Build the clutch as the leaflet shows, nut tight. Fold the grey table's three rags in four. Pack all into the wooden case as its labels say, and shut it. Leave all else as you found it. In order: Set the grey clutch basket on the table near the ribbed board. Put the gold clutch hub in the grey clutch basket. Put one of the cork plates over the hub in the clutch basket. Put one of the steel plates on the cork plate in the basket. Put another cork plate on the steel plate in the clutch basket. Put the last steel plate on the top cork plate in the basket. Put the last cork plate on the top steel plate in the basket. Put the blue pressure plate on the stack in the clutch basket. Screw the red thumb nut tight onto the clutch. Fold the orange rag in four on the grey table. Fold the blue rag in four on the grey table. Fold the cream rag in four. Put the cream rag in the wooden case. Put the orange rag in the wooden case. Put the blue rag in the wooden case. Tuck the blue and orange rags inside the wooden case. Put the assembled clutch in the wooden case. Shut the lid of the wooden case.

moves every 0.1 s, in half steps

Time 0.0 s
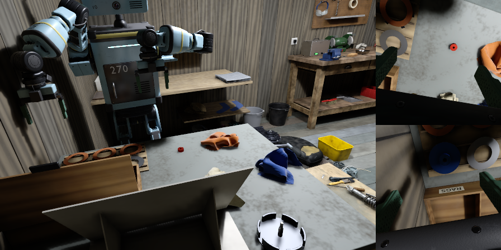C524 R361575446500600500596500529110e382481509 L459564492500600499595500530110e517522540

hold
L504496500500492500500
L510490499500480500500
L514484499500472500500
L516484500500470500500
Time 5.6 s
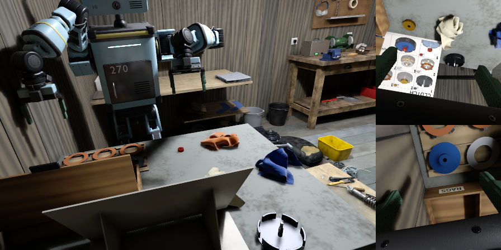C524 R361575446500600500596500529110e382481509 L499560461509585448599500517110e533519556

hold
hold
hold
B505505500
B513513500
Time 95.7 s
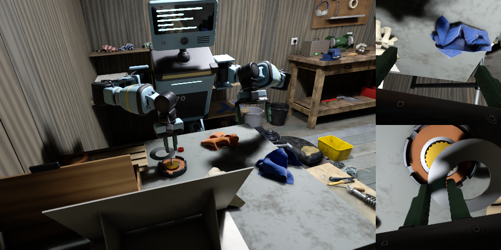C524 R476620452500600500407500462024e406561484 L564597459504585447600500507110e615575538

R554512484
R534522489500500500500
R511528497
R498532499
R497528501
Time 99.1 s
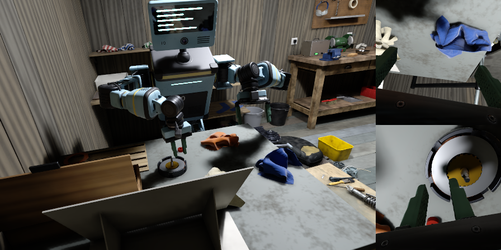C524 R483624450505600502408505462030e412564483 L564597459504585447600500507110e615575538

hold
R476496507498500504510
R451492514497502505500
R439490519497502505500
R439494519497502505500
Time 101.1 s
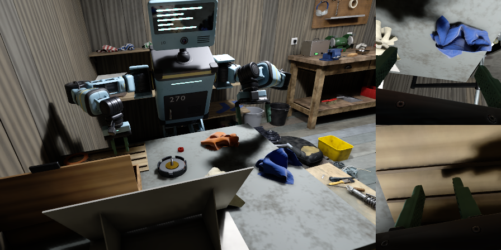C524 R414626466500600499407500464040e357567519 L564597459504585447600500507110e615575538

R423506515
R422506517
R422506517
R422506517
R423506515
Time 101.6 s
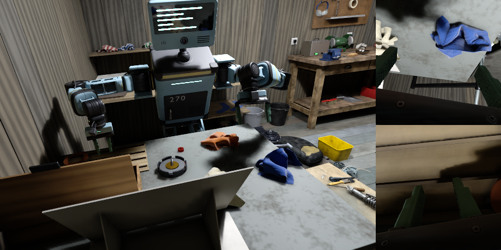C524 R395628470500600499407500464040e349570534 L564597459504585447600500507110e615575538

R423506515
R423506515
R422506517
R428506515
R454504509
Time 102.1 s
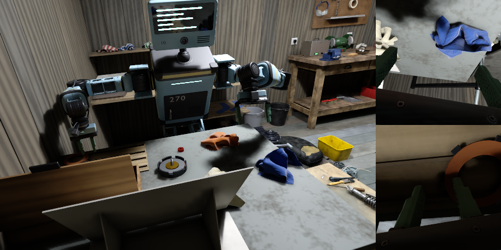C524 R373629475500600499407500464040e345571547 L564597459504585447600500507110e615575538

hold
R500500500
hold
R500502500
R499510502
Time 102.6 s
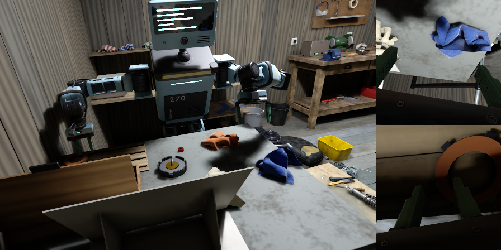C524 R371630476500600499407500464040e345571548 L564597459504585447600500507110e615575538

R499520502502500501500
R497526501
R498526499
R500514500
hold
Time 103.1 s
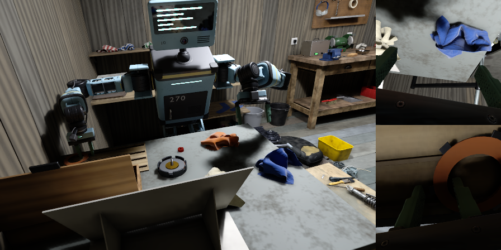C524 R370635476500600500407500464040e345571548 L564597459504585447600500507110e615575538

R500500500
hold
R500500500500500500460
hold
R501500498
hold
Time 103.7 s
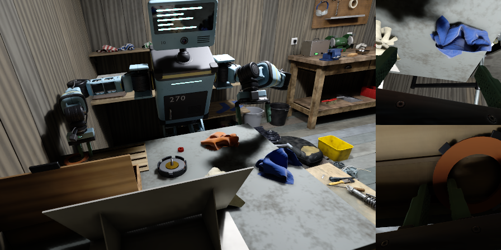C524 R370635476500600500407500464025e345571548 L564597459504585447600500507110e615575538

hold
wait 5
R500490500
R499482502
R499476502
R503476499
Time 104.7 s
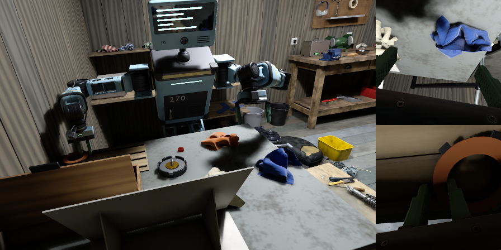C524 R370632476500600500407500464025e345571548 L564597459504585447600500507110e615575538

R521476495
R540476494
R549476493
R552476492
R552476492
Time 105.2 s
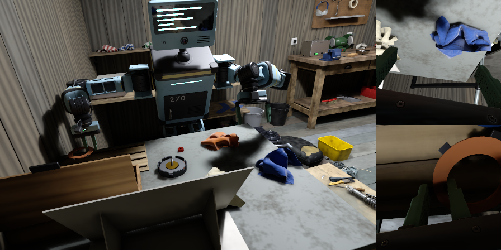C524 R380626474500600500407500464025e346570543 L564597459504585447600500507110e615575538

R554478493
R561486488
R569496485
R572500485
R571498482
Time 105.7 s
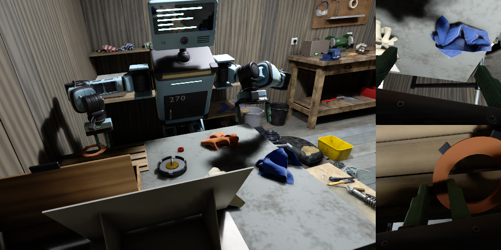C524 R397623471500600500407500464025e350570532 L564597459504585447600500507110e615575538

R573498483e525492445
R572498485
R572498485
R573500483
R573500483
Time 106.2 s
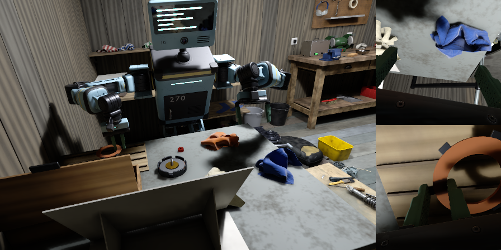C524 R417622466500600500407500464025e359568516 L564597459504585447600500507110e615575538

R573498483
R573498483
R572498485e547490451
R572498485
R572498485
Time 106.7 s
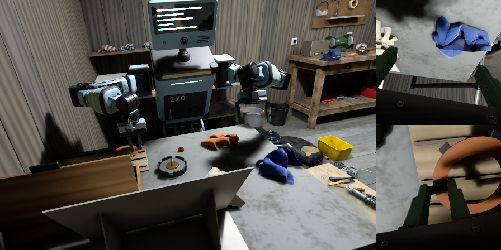C524 R434622462500600500407500464025e371567502 L564597459504585447600500507110e615575538

R569498485500498500500
R569496485500494500500
R568496487500494500500
R568496487498494499500
R566496488498494499500
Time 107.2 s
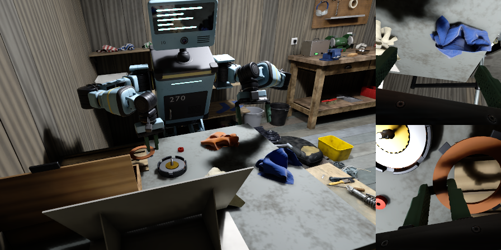C524 R455621458499600500408500460025e386567492 L564597459504585447600500507110e615575538

R568496487500494500500
R568496487500494500500e563494473
R568496487500494500500e560488478
R567496486498494499500
R567498486498494499500
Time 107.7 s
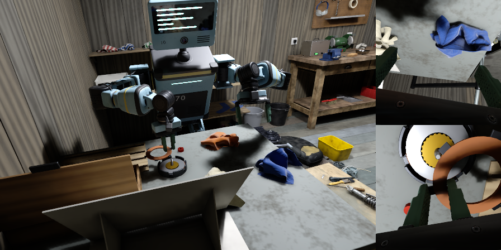C524 R473620454500600500411500455025e403565485 L564596459504585447600500507110e615575538

R562506486
R554512484
R532522488
R511528497
R500532500
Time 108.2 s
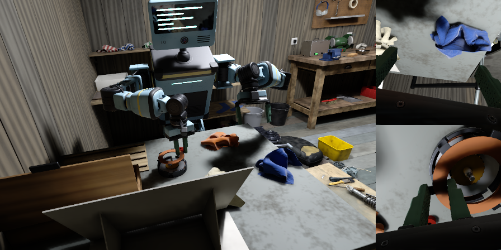C524 R484625451500600500411500454025e414568482 L564597459504585447600500507110e615575538

R498528499
R498518499
hold
hold
hold
hold
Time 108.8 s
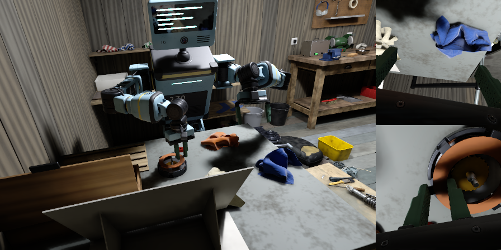C524 R484629451500600500411500454025e414570482 L564597459504585447600500507110e615575538

R500504500501500498500
R500508500503500495500
R500510500503500495500
R500508500503500495500
R500506500
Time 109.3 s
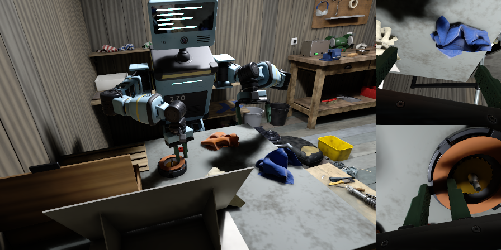C524 R484631451504600502411504454025e413571483 L564597459504585447600500507110e615575538

R500504500
R502504501
R502504501
R500502500
hold
hold
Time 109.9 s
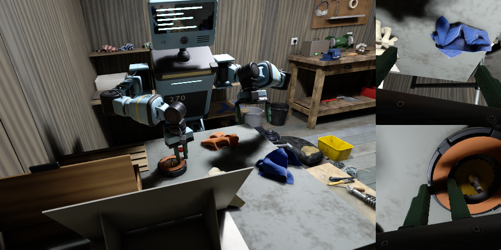C524 R484631451504600502411504454025e413572483 L564597459504585447600500507110e615575538

R500500500500500500510
R500500500500500500508
hold
hold
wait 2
R500494500
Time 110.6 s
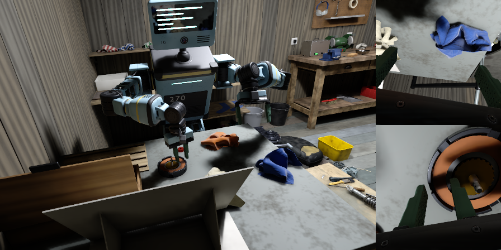C524 R484631451504600502411504454033e413572483 L564597459504585447600500507110e615575538

R500482500
R500470500
R499464502
R500468500
R500484500
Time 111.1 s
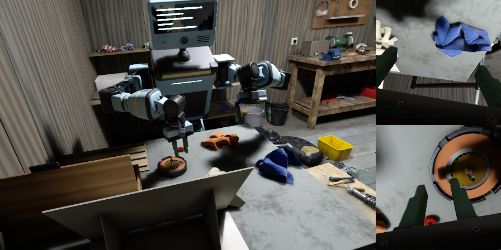C524 R484624451504600502411505454033e412569483 L564597459504585447600500507110e615575538

hold
hold
R473494504499496502516
R445488509497492505500
R433484509497492505500
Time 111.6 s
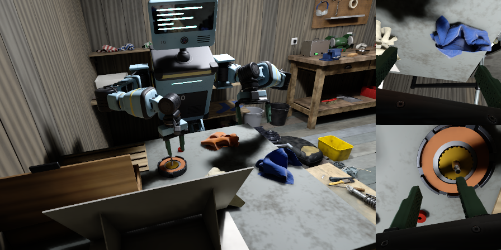C524 R477622453502600501413502451049e407568484 L564597459504585447600500507110e615575538

R433486509499490506506
R429490505500482504500
R424496502499474502500
R419498499500470500500e432494529
R419498499500468500500
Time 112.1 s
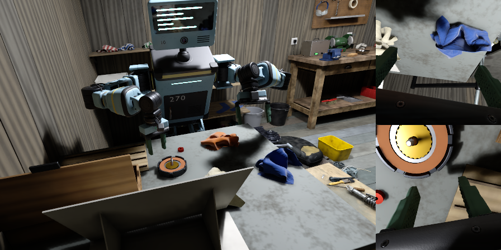C524 R457620453500600500425500434055e391566489 L564597459504585447600500507110e615575538

R421498498500468500500
R421498498500470500500
R420498497502470501500
R420498500502470501500
R420500500500470500500
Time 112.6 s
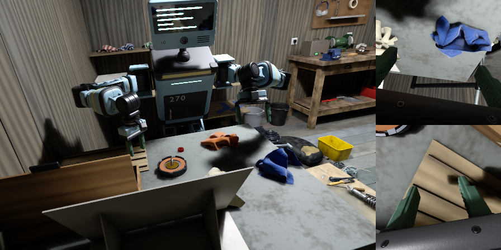C524 R435620453500600500447500415055e376567499 L564597459504585447600500507110e615575538

R421500498499470502500
R420498497499470502500
R420498497500470500500
R421498498500470500500
R421500498500470500500e466496538
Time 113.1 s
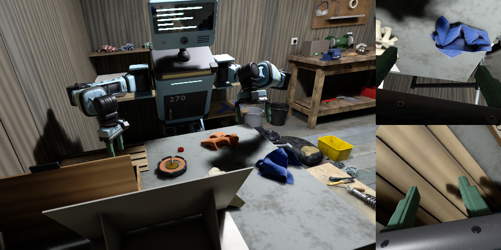C524 R414619453500600500473500404055e364568510 L564597459504585447600500507110e615575538

R423504490500472500500e473496533
R424506481500472500500
R423508478499474502500
R423510478501474503500
R424508477499474502500
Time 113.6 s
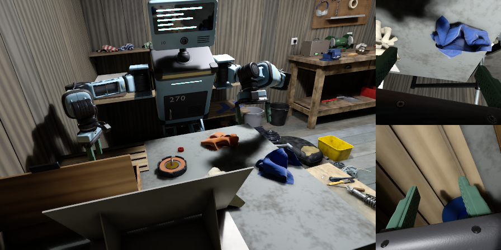C524 R393621448500600500498500400055e359568516 L564597459504585447600500507110e615575538

R423510478500474500500
R423510478500474500500
R423510478499474502500
R424508477499474502500
R429508480500476500500
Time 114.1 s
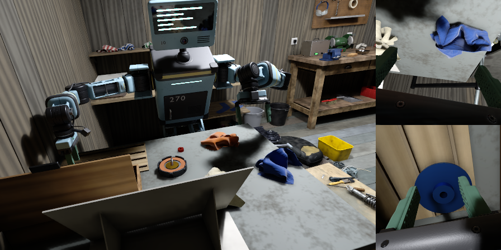C524 R372624443500600500522500402055e358570518 L564597459504585447600500507110e615575538

R457506488500484500500
R487502495
hold
hold
R500500500
hold
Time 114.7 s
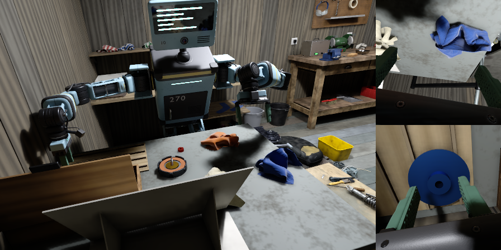C524 R369624442500600500526500404055e358570518 L564597459504585447600500507110e615575538

R496512500500500500497
R488534498
R485544499e500504500
R492538498
R498522499
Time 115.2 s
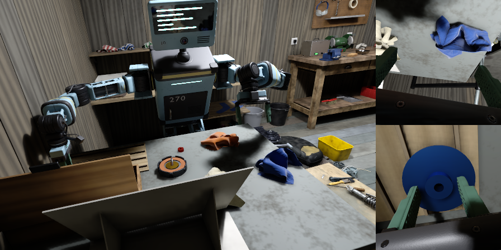C524 R366631441500600500526500404052e358571517 L564597459504585447600500507110e615575538

R502510501
hold
hold
hold
R500500500500500500460
R500500500500500500460
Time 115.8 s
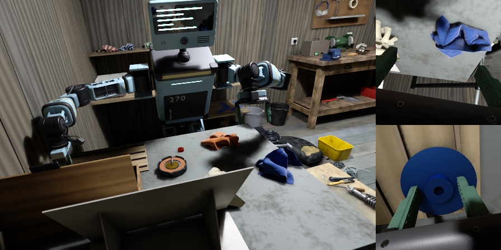C524 R366633441500600500526500404052e358571517 L564597459504585447600500507110e615575538

R500500500500500500460
R500500500500500500462
hold
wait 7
R502490501
R504480502
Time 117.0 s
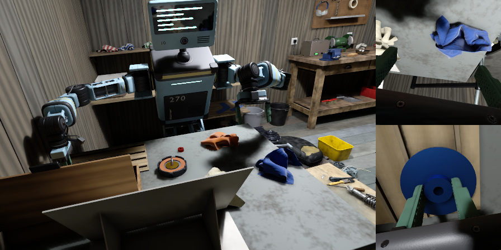C524 R367632441500600500526500404037e358571517 L564597459504585447600500507110e615575538

R504474502
R508474502
R528476506
R549478511
R557480513
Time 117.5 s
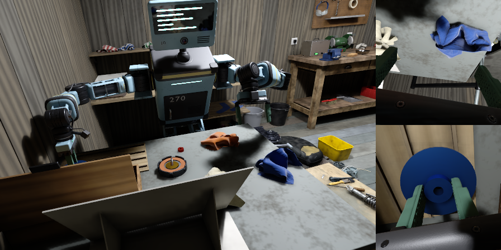C524 R372626443499600500526500404037e358570518 L564597459504585447600500507110e615575538

R557480513
R557480513
R561480513500502500500
R568486514500508500500
R573494512500514500500
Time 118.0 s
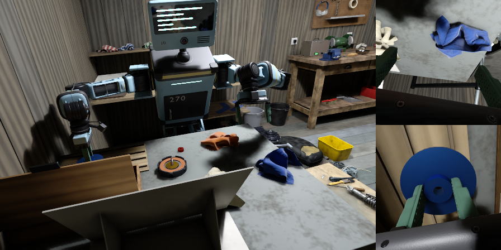C524 R391621446499600499522500403037e359569517 L564597459504585447600500507110e615575538

R576496512501518498500e516494479
R576496512501518498500e516490479
R577496513501518498500
R576498514500518500500
R577494513500518500500
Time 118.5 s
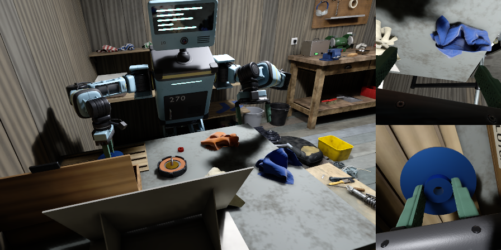C524 R411621449499600500505500400037e363568511 L564597459504585447600500507110e615575538

R575496513500518500500
R576496512500518500500
R576496512501518498500
R575496513501518498500
R575496513500518500500e534490471
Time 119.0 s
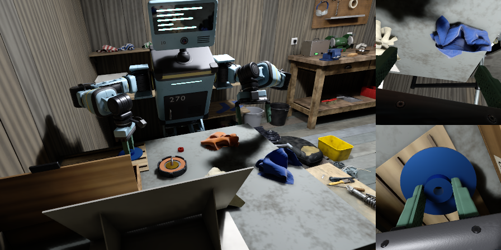C524 R430620452500600500490500401037e372568502 L564597459504585447600500507110e615575538

R577496513500518500500
R577494510500518500500
R573498499501518498500
R568498487501518498500
R568500480500518500500
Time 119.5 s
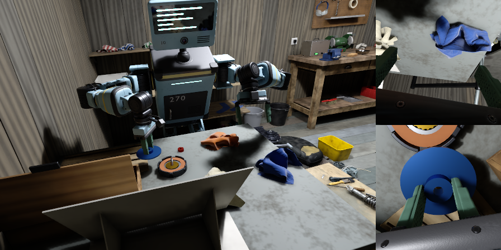C524 R452619452500600501471501404037e384566493 L564597459504585447600500507110e615575538

R571498479498518499500
R570498481498516499500
R570498481500516500500
R568500480500518500500e568494476
R564502483498516499500e563494480
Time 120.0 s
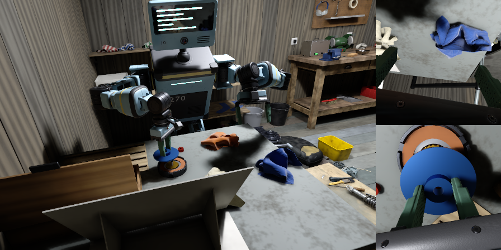C524 R470620447500600501456500410037e402566485 L564597459504585447600500507110e615575538

R541508488498510499500e541502488
R514514496e514504496
R500512500
hold
hold
